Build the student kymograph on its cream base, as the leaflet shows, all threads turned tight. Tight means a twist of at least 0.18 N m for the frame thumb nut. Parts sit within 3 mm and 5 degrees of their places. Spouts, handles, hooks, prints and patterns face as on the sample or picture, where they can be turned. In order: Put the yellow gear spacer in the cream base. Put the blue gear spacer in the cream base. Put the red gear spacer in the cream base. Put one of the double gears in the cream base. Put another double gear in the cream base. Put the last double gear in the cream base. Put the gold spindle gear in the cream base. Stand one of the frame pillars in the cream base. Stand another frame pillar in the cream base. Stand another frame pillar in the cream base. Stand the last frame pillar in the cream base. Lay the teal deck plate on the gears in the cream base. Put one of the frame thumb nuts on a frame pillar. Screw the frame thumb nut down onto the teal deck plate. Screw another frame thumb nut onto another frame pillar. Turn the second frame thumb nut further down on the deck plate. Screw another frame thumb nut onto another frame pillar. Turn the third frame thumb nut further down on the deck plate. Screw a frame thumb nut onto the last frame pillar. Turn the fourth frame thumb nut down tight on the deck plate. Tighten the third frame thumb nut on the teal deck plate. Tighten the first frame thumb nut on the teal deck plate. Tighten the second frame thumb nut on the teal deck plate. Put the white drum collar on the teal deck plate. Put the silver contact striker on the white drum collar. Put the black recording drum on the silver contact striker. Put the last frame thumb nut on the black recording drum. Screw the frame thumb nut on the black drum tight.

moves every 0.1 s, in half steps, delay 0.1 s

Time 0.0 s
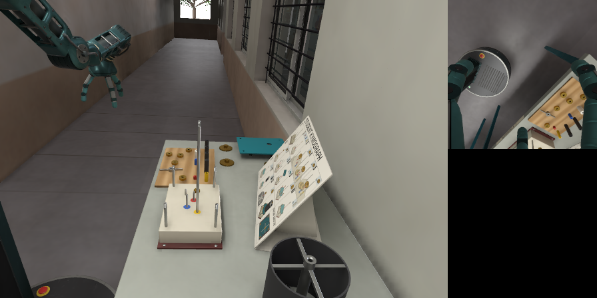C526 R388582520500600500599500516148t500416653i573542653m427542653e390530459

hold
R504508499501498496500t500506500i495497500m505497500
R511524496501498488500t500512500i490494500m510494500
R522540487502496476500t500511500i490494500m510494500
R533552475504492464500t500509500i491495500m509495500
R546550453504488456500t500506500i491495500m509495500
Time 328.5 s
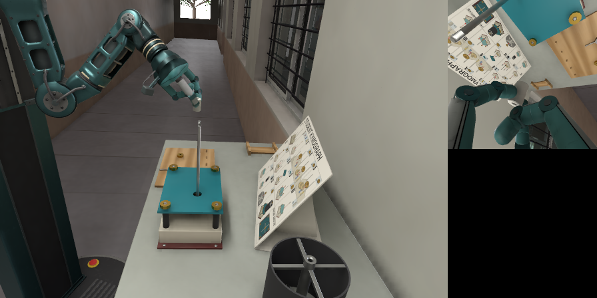C526 R481555437554581522459502591022t500482644i481489599m484509653e396553425

R515474412498544500500
R515486420498546500500
R512498443500534500500
R508502465500520500500
R502502485498510500500
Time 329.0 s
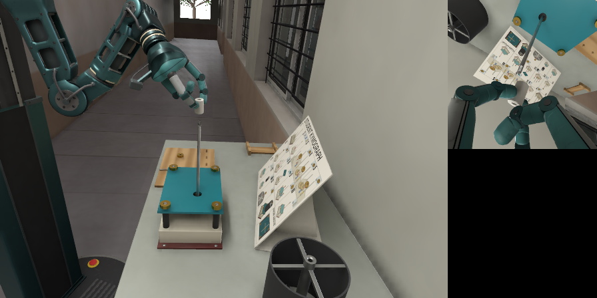C526 R485550417558581504492501600022t500482644i481489599m484509653e405552425

hold
hold
hold
R502508500
R501514496
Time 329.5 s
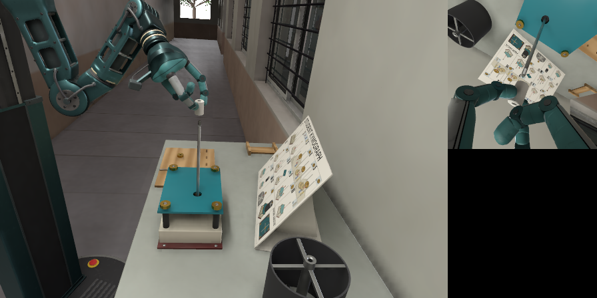C526 R485550416558581501495502600022t500482644i481489599m484509653e406552425

R500518494
R501518496502500500500
R500518498
R500516500
R500514502
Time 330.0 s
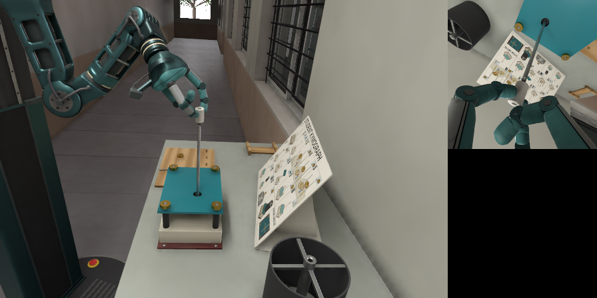C526 R485555415558581502495501600022t500482644i481489599m484509653e402552424

R499512502
R499508502
hold
R500500500
hold
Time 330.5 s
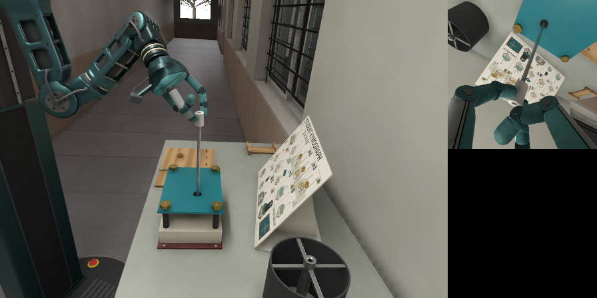C526 R485557415558581502495501600022t500482644i481489599m484509653e400553424

R500502500
R500516500
R500532500
R500548500
R500558500500500498500
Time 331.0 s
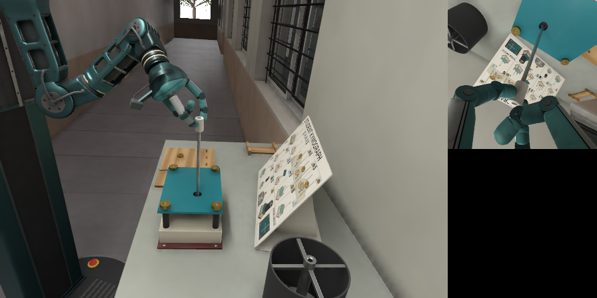C526 R485563415558581502495501600022t500482644i481489599m484509653e396553423

R500564500
R498562500
R500562500
R500562500
R500562500
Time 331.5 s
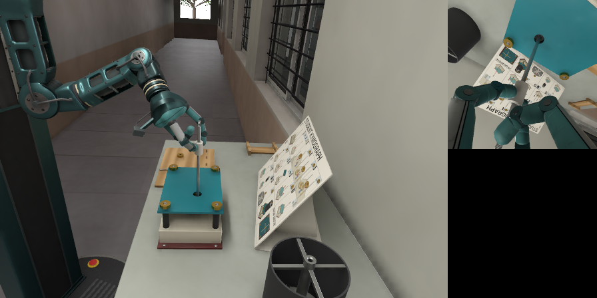C526 R485581415559581502495502600022t500482644i481489599m484509653e388553422

R500562500
R500562500
R498562500
R498562500
R500562500
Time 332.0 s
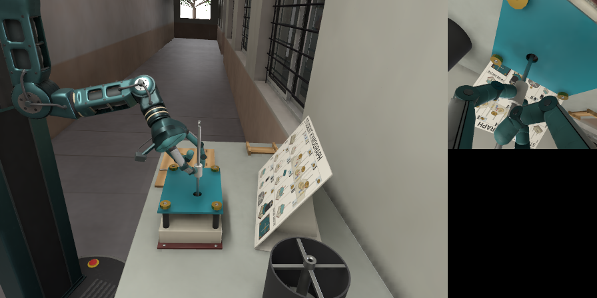C526 R485596415559581502495502600022t500482644i481489599m484509653e385553422

R500558500
R500550500
R500538500
R500526500
R500518500
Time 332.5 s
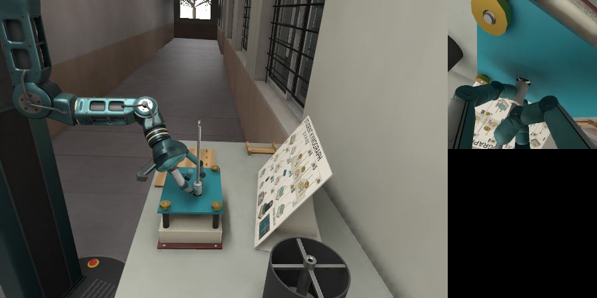C526 R485610415559581502495502600022t500482644i481489599m484509653e386553422

R500514500
R500508500
hold
hold
Rt500490501m496502499
Rt500480503m491505498
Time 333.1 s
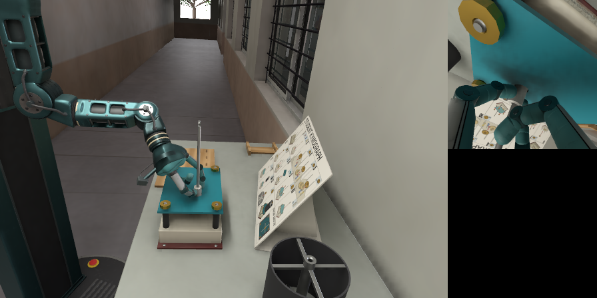C526 R485612415559581502495502600022t500482644i481489599m484509653e386553422

Rt500482502
Rt500488502m490506499
Rt500500501m495503501
Rt500505501m498501501
Rm501499501
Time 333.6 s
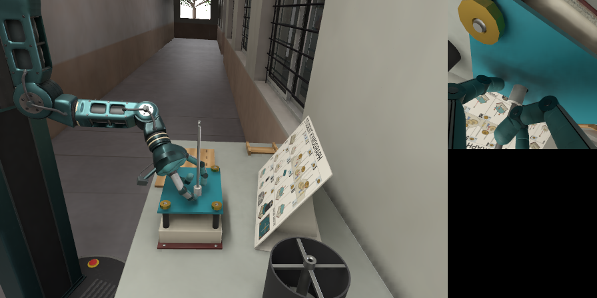C526 R485612415559581502495502600043t500463647i481489599m473515651e386553422

Rt500504500m502499501
hold
hold
R500492500
R498482500
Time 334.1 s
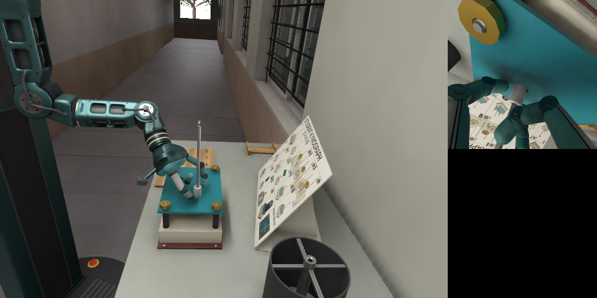C526 R485611415559581502495502600038t500469647i481489599m475515653e386553422

R495468503
R489454507
R479444516498498500500
R470444528498494500500
R467454550500482500500
